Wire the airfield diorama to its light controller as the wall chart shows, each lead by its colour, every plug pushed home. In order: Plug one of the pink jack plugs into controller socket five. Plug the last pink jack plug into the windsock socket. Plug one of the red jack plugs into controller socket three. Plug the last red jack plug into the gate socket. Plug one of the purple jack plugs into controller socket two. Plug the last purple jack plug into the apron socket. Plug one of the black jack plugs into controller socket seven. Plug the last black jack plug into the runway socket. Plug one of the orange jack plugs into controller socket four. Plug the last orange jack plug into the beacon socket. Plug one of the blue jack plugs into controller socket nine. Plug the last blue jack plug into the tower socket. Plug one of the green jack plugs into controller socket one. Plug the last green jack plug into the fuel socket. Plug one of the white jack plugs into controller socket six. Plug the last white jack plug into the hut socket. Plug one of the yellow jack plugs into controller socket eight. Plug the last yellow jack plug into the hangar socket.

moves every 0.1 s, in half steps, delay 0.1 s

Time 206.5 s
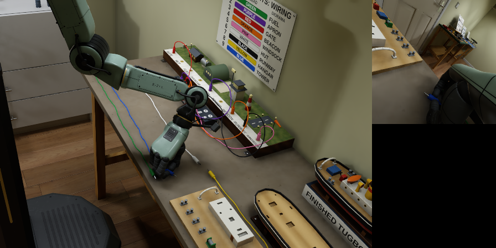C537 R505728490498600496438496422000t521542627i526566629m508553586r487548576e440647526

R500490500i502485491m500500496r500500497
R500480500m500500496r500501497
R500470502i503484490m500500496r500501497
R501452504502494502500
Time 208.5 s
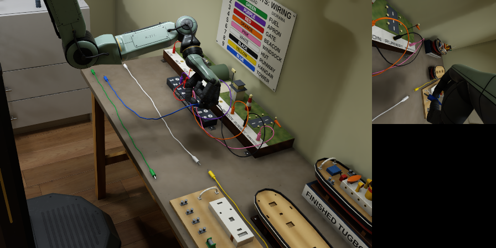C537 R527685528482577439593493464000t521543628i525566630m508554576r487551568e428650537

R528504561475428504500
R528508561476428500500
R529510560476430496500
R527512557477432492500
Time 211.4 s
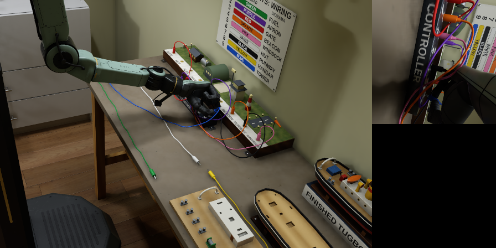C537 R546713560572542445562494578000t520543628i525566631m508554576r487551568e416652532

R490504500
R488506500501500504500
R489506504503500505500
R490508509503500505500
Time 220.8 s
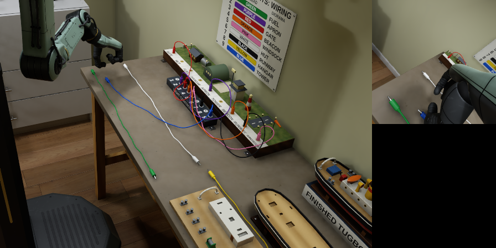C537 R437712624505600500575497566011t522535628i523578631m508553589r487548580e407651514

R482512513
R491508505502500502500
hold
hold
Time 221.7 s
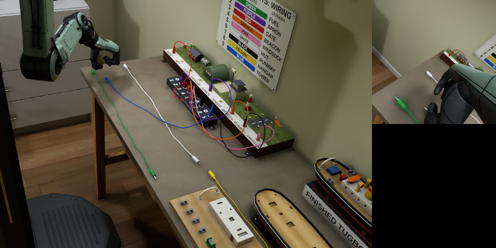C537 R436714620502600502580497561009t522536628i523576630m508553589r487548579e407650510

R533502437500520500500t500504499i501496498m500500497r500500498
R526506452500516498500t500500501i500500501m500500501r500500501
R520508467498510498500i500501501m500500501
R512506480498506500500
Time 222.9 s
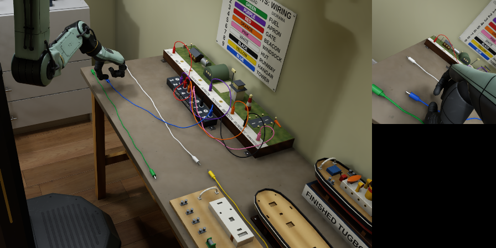C537 R442719610504600502587496549009t522536629i524576631m508552589r487548580e406649506

R482538534
R491536519500498500500
R497526508
R500516502
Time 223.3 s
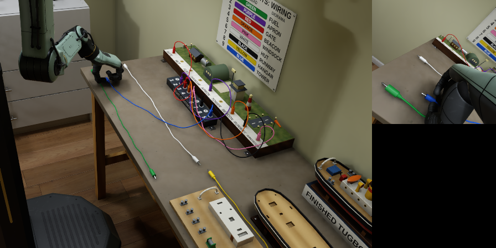C537 R439727616504600501586496550009t522536629i524576631m508552589r487548580e408651512

hold
hold
Rt500501500i500499500
Rt500505500i500495500
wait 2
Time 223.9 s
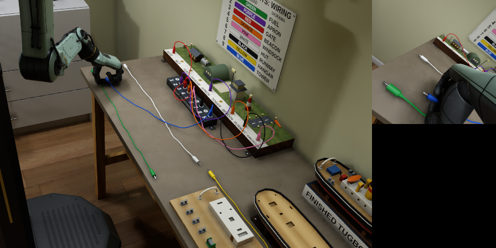C537 R439727616503600502586496550005t522539628i524574630m508552589r487548580e408651512

Rt500501501i501496501
Ri501496501
Rt500501501i501496501
Rt500499500i499500500
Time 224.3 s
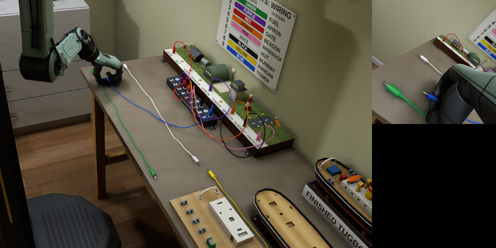C537 R439727616503600502586496550001t522541628i525570631m508552589r487548580e408651512

Rt501505497i501495497m500500498r500500498
Rt502512494i502489493m500500496r500500496
Rt502517492i503484491
R500498498t502516492i503484491m500500496r500500496
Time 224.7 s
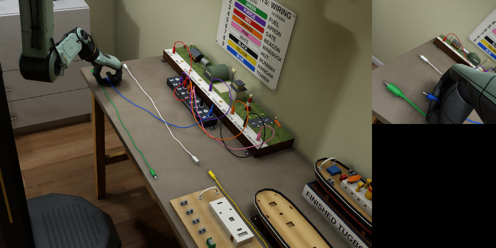C537 R439728616503600502586496550000t523543627i525567629m508553587r487548577e408651512

R500492500t502516492m500500496r500500497
R500480500r500500497
R500468500m500500496r500501497
R507452497498498498500m500500496r500501497
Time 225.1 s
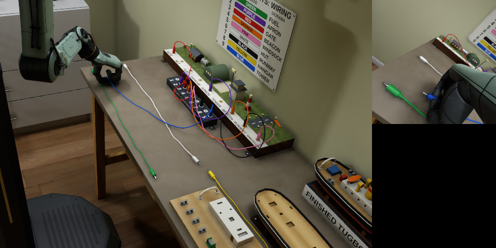C537 R439725615503600502586496550000t522544627i525567630m508553583r487548574e407650511

R515436496496494497500
R530422493491490494500m500500497r500501497
R544414489486484489500m500501497r500501497
R561416486484478487500
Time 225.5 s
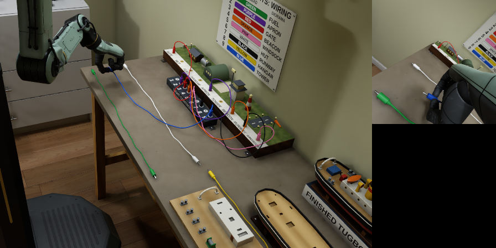C537 R444709614507600498583496556000t522544627i525567630m508553578r487550570e406650509

R574422480482476485500r500501498
R585436478481474481500
R593450475479470478500
R600462474480470476500
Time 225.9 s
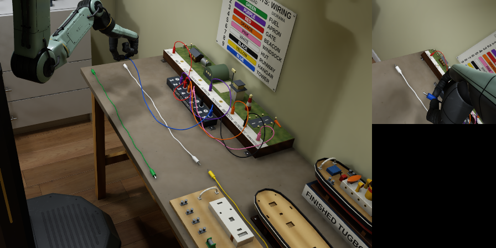C537 R462693609521597487570495572000t522544627i525567630m508554576r487551567e402650512

R602470474484472475500
R604480473484470473500
R604486473487470471500
R600490474488472472500
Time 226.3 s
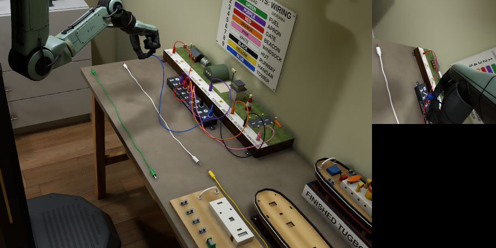C537 R486687603542589482550494586000t522544627i525567630m508554576r487551567e399651518

R596494473490474474500
R591498475492476474500
R585500478494476475500
R581500479496478477500
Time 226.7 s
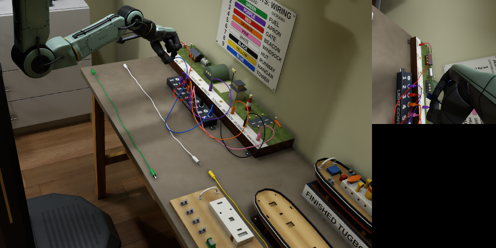C537 R505685597559580485533493594000t522544627i525567630m508554576r487551567e400651522

R577502478495478479500
R574504480497480479500
R574504480499480480500
R572506480499482482500
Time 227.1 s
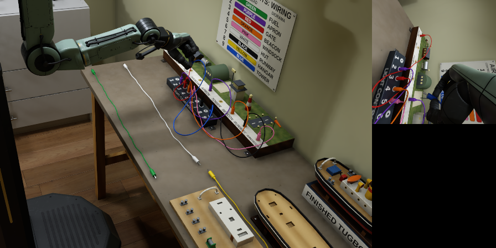C537 R524685593572569494516492598000t522544627i525567630m508554576r487551567e404652527

R570506479499482482500
R568508481499482480500
R568514481499482482500
R568518481501482482500
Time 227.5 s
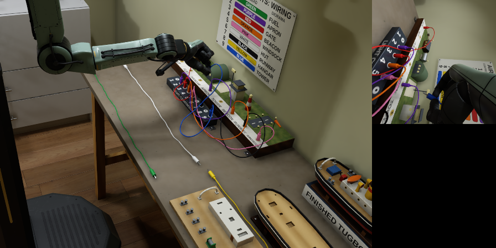C537 R542686589583556507498491600000t522544627i525567630m508554576r487551567e417652531

R564524482503484484500
R553544485502488486500
R540562488500490490500
R521564493499494494500
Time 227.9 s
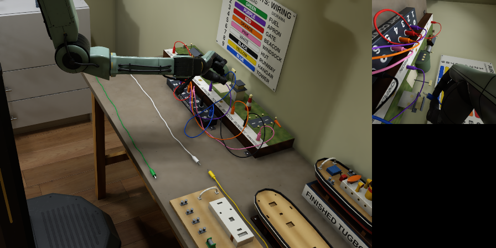C537 R555694585587546517486490599000t522544627i525567630m508554576r487551567e430650532

R507554497
R500540500
R498526500500500500500
R498514500
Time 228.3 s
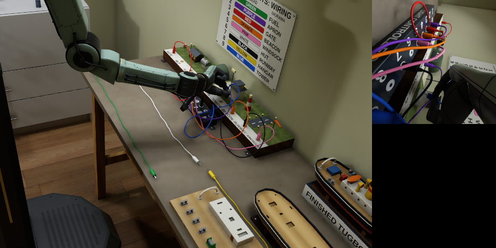C537 R558704585588544518484491598000t522544627i525567630m508554576r487551567e435649533

hold
hold
hold
R500502502498500502500
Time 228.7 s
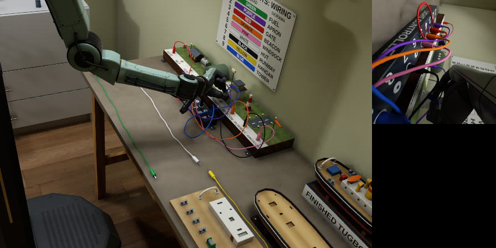C537 R557706584588544518484490598000t522544627i525567630m508554576r487551567e435648533

R502506502496500501500
R504508503496498499500
R502512502
R500512502
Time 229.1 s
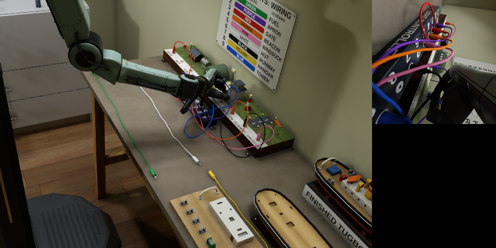C537 R558707585587545518483493598000t522544627i525567630m508554576r487551567e436648533

R500510502
R500508500
R498506500
R496506499
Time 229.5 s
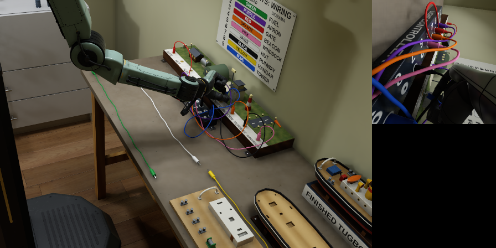C537 R558709585587545518483493598000t522544627i525567630m508554576r487551567e437648533

R496504497
R495504495
R493506495500500502500
R490506496499500504500
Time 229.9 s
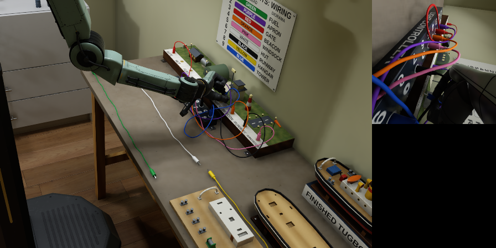C537 R557709585587545518483493598000t521544627i525567630m508554576r487551567e437648533

R488506498497500506500
R488506500497500506500
R486508502499500506500
R484508499499500508500
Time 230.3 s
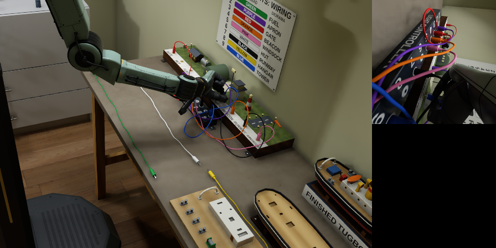C537 R556709584586548517484493598000t520544628i525567630m508554576r487551567e435648533

R484506497499498508500
R488506496499498506500t505517491i503483490r500501500
R492506499499500504500
hold
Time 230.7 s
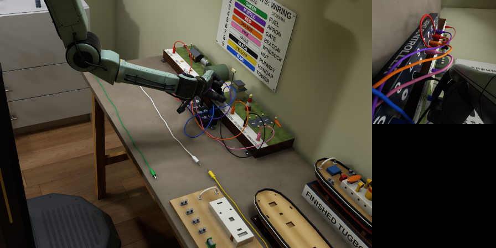C537 R554710584584552518484493598000t521544628i526567631m508554576r487552567e434649533

hold
hold
R496508497499500506500
R496512497498500512500
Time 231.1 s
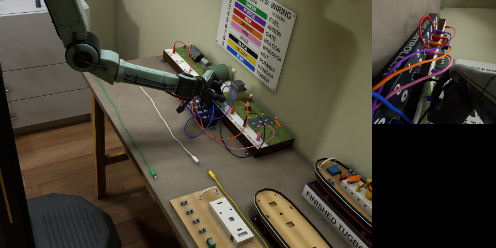C537 R554710584583552517484493598000t521544628i527567631m508554576r487552567e434649533

R496514497498498512500
R494516497498498512500
R496516497498500510500
R501516496
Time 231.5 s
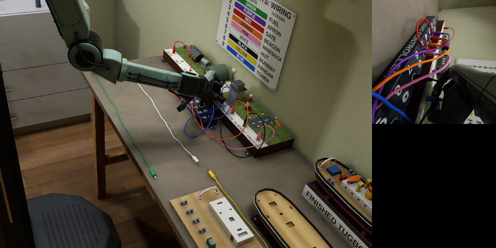C537 R553711584579559518483493598000t520544628i527568631m508554576r487552567e436648533

R502518498t507516491i502482488
R502516498
R500516500
R500516502
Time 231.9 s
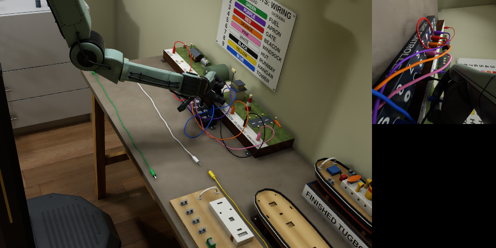C537 R554712584578560517484493598000t521544628i524568631m508554576r487552567e437648533

R496516501i504483490
R494518501
hold
hold
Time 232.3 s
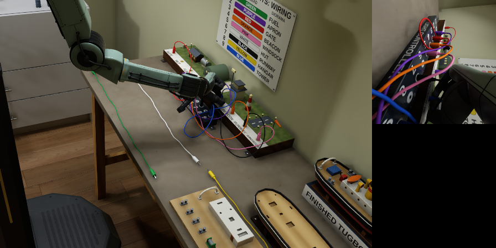C537 R554713584578560517484493598000t522544628i524568631m508554576r487552567e437648533

R496506499t504516492i503485491
R494500501t502507497i501493496
R492496501t500499500i500499500
R486490498i499501500
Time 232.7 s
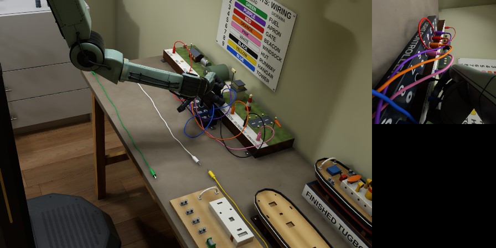C537 R553713584578560517484493598000t522543628i525568631m508554576r487552567e437648533

R481478495500500502500t500499499
R475466494499502504500t500499499i500501499
R471458489498508512500t500496500i499505499m500499504r500498504
R472450485497516518500t500493501i499508500m500500507r500499506
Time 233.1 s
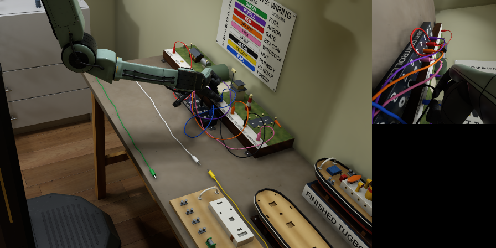C537 R548708583576563516485493599000t522542628i524569631m508554576r487552567e431649532

R475458482499526520500i499508500m500500507r500499506
R477476478499534518500m500500507r500499507
R482486475500540514500m500499506r500499506
R484488475500542512500m500499505r500498505
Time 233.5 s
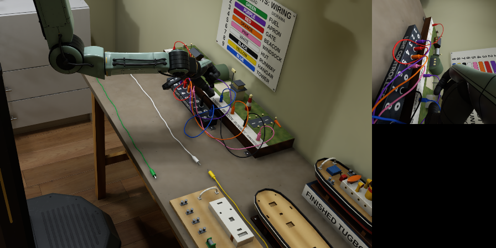C537 R542700576567574497512494599010t522535629i523577631m508553586r487550577e419651531

R484494475502542512500m500500503
R484498473502542511500
R486500473503542509500
R484500473503542509500
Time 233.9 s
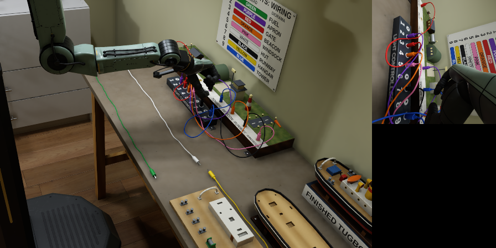C537 R538699570558579480540494592011t522535629i523578631m508552589r487548579e414652530

R485500471503542509500
R485500469505544507500
R483502469505546507500
R481502466505548507500
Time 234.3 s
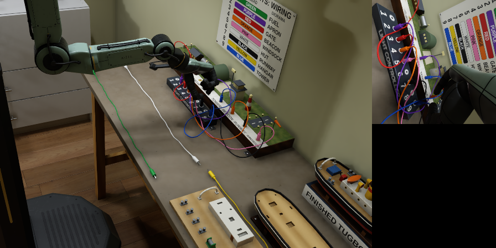C537 R534700563543583466568495573011t522535629i523578631m508552589r487548579e411652530

R482502464507550507500
R480502460507552507500
R477502456509558508500
R473502453511564506500
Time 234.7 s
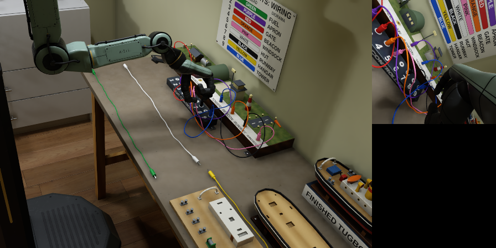C537 R528700553520588458593495536011t522535629i523578631m508552589r487548579e410652530

R472502449513570504500
R471502444513574504500
R469502444514574502500
R467504444514574500500
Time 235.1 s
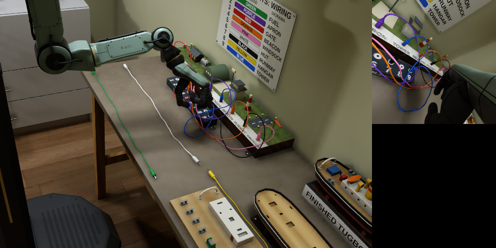C537 R522701542499593463599496488011t522535629i523578631m508552589r487548579e412652530

R467504442512574498500
R467506442513574496500
R467506444511574494500
R465506443511576494500
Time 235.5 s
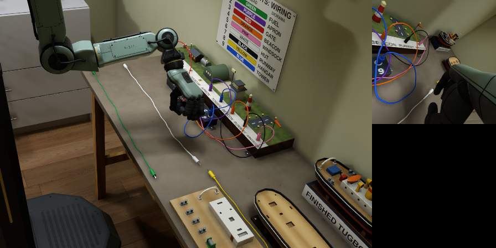C537 R514702530486597478577497436011t522535629i523578631m508552589r487548579e414652531

R465508443510576491500
R464510445508574489500
R464512445506572489500
R464514445504574488500
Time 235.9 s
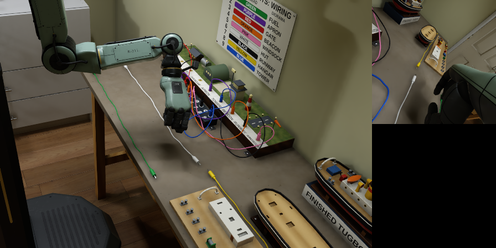C537 R506703518487599494529498404011t522535629i523578631m508552589r487548579e416652531

R466516446502574488500
R466518446500572488500
R466520446498572488500
R466522446496572487500
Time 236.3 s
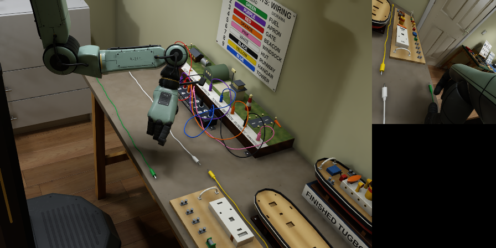C537 R499707506497600501473500404011t522535629i523578631m508552589r487548579e418652530

R471524453494564489500
R476524460493554493500
R481522468495544495500
R484518475495534495500
